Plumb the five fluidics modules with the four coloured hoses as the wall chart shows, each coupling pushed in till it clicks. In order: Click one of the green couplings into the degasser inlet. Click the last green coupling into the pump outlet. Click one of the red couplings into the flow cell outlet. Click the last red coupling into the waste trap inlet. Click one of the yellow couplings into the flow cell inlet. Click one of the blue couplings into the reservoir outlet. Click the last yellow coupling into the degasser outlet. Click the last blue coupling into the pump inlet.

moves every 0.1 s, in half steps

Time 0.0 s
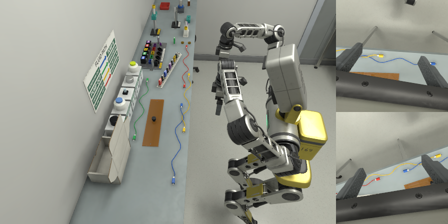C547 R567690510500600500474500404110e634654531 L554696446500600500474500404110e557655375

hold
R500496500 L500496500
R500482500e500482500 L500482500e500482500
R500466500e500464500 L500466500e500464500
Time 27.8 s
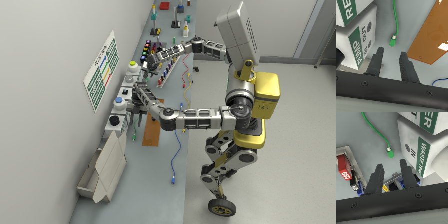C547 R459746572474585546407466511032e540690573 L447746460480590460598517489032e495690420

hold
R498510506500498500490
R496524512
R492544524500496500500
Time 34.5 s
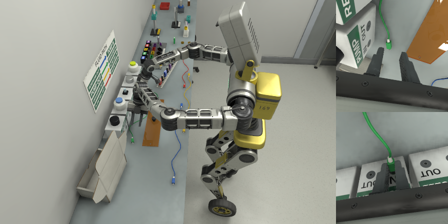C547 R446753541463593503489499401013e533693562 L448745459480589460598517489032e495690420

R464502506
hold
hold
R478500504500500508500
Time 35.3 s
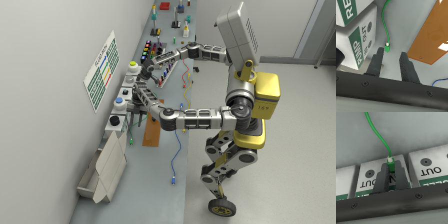C547 R445753541462592503489498401013e533693563 L447746459481590460598517489032e495690420

R506498498
R506498500
hold
hold
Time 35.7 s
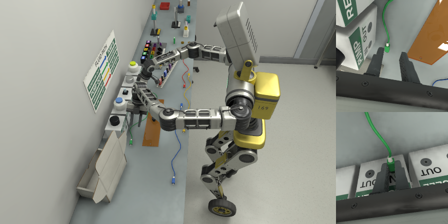C547 R445753541461592503489498401013e534693564 L447746459481590460598516489032e495690420

L500504494500498504490
R506498498 L496510484500494510500
L492520470502490516500
L488530460502486522500
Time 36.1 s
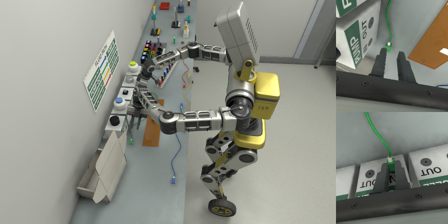C547 R445753541461592503489498401013e534693564 L445749455475588459597525495022e495691417

L482538452500484524500
L482542452500486522500
L482542462500492514500
L484540472
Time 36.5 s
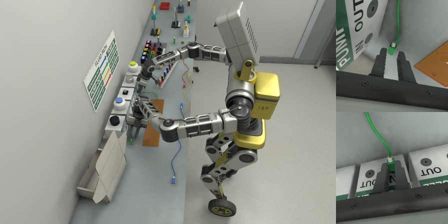C547 R445753541461592503489498401013e534693564 L441758446467584457593537503022e496696410

L488528482
L494518490
L498508496500500502500
hold
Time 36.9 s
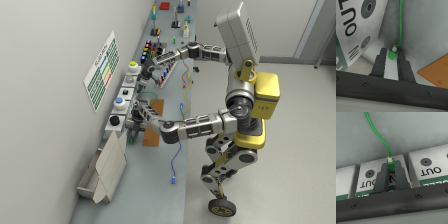C547 R445753541461592503489498401013e534693564 L440762444467584457592538503022e497698409

hold
L502502500500500500497
hold
L500500500500500500481
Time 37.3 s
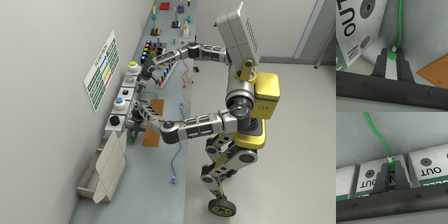C547 R445753541461592503489498401013e534693564 L440761444466583456592539503014e497698409

hold
hold
hold
R508498498500500498519 L506492498
R508496498 L514474498
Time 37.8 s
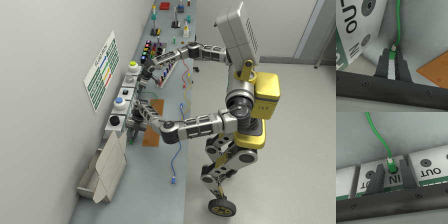C547 R446753540461592503489498401032e534693564 L441760444467584456592538502013e497698409

R506482500500498498500 L522440498e498468478
R508468500 L528418498500504498500e498452472
R524450498500488500500 L530424500500518494500
R542442496500476500500 L528442502500530492500
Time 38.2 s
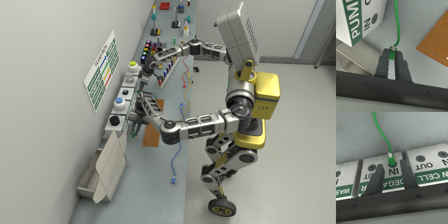C547 R449745540461592500496499400032e536690567 L447745444465585460593536494013e497690402

R552448500500468500500 L522460506500534492500
R558466504500464500500 L516472508500536492500
R560478510500462500500e552490552 L512478510498536492500
R562488518500462500500e554490550 L510480510498538492500
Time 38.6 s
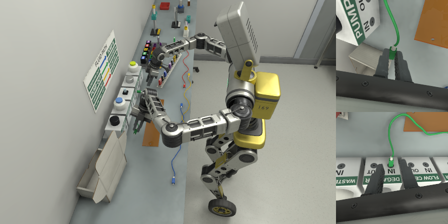C547 R460738541462592492519499402032e545687579 L450739445461586468591531472013e498686396

R564494524500462500500 L508480510498538492500
R564500528498462500500 L506480508498536492500
R564500530498462500500 L504480510496536492500
R566502532500462500500 L502480510496536492500
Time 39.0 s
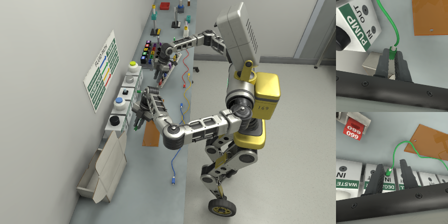C547 R474738547465592481546499411032e558687589 L451735448458588478581525447013e499684392

R566502532500462500500 L498480510496536492500e504484490
R564504530500462500500 L498480510496536494500e504484490
R564502530500462502500 L496480512494536494500e502486496
R564504532500462502500 L494482512494538494500e502490496
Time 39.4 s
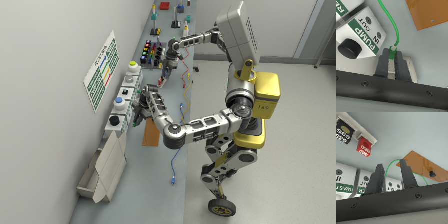C547 R490738555472591471571500430032e572687595 L451730450458590487563518424013e500681390

R564504532500462500500 L494486514494538494500e502488498
R564504530500462500500 L492492512494536496500e502496496
R562506530498462500500 L492496512494536496500e500498500
R562510530498462500500 L492500512492536496500
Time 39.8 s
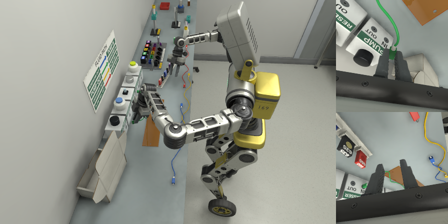C547 R503739562481591463588499453032e583688598 L449728453459591495540513409013e500680390

R562516530500462500500 L492504512492536496500
R560520528500462500500 L492508514492538496500
R558524526500462500500 L490510514492538498500
R552524526500464500500 L490512514492536498500
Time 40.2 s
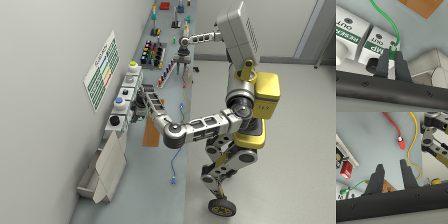C547 R515743568490591459597500476032e592688599 L447730455460592500517507402013e500680390

R540520520500474500500 L490514512492534498500
R524514512500484500500 L492514512494534498500
R512508504500492500500 L494512510496526500500
L496508506496516500500
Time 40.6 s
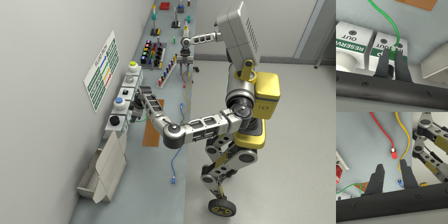C547 R521746571496591458599500490032e595689599 L445733458462592505492502400013e500682391

L498504502498508500500
hold
L500500500
hold
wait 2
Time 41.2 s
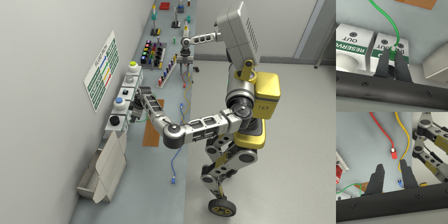C547 R521746571496591458599500489032e595689599 L445733458462592505490501401013e500682391

L500512504
L498530508500500498500
L496554514500500494500e494514520
L494570518500500492500
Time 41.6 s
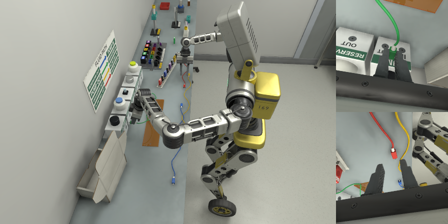C547 R521746570496591458599500489032e595689599 L445740460464593505490501401013e499684394

L492572520500500492500
L488566518500500494500
L482542512500500496500
L478518508
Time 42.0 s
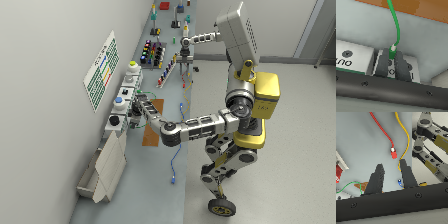C547 R521746571496591458599500489032e595689599 L442753463469595505490502401013e497690400

L476504504
L474500504502500502500
L474500504502500504500
L468500504502500506500
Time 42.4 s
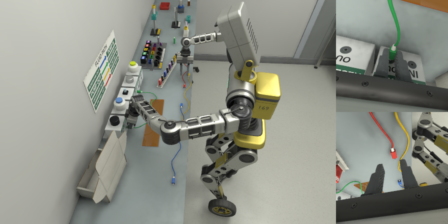C547 R521746570495591458599500489032e595689599 L438753464469595505490502401013e497691403

L464502504502500508500
L460504504502500510500
hold
L468502504
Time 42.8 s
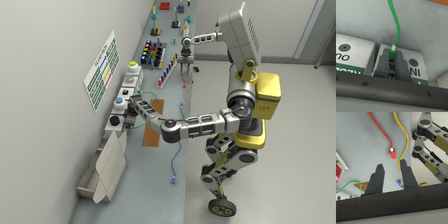C547 R522746570495591458599500489032e595689599 L436753464469595505489501401013e496692405

hold
hold
L476500502504500508500
L486500502504500506500
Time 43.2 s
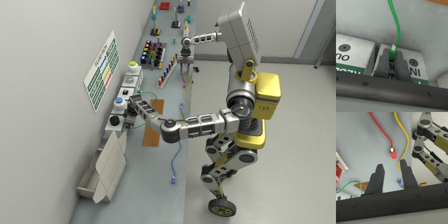C547 R521746570495591458599500489032e595689599 L436753464469595505489501401013e496692405

L492500500502500504500
L498500500
L502500500502498502500
L506500500
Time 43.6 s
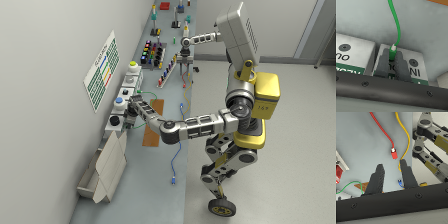C547 R521746571496591458599500489032e595689599 L436753464469595506489502401013e496692404

hold
hold
R502510496500498500489 L506498500500500498519
R502524488 L506496500
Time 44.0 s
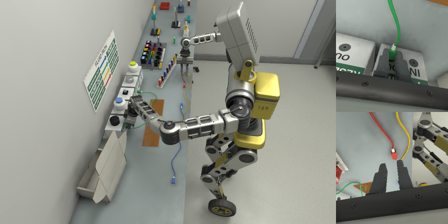C547 R521748570496591458600500490021e595689599 L437753464468595506489503401027e496692403

R502544478 L508484500
R502558470500498500500 L508468498e500478492
R500558470 L526450496498506502500e502468478
R500548478 L548436490498512504500e508464456
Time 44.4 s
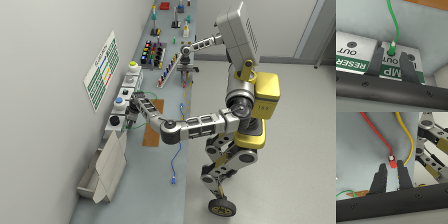C547 R521759564497591458600500491021e592692599 L441745464468594506486502401032e497688401

R500534484 L564438474500518504500
R498522490500500502479 L570448456502524504500
L568462434500526506500
R500502500 L562470422500524506500
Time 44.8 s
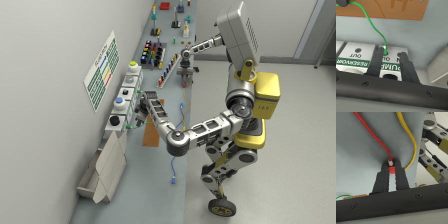C547 R521763562496591458600500491013e591693599 L456735453465593512470501405032e503683383

L558474416500524504500
L556476416502524504500
L554478418502522506500
L550478422502522504500
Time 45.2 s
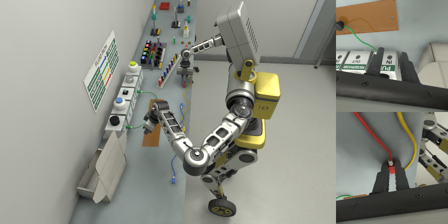C547 R521763562496591458600501491013e591693599 L468729436464591519454501411032e518683363

L538484442500516502500
L524490464500510502500
L510496484
L502500494
